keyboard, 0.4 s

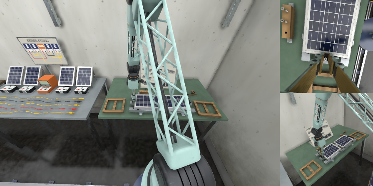R -54 692 735, 0 100 1, -3 1 -100, 16. Base. Camera 1605, 0 65 76, 100 0 0

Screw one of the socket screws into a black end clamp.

> a13 w16 x2
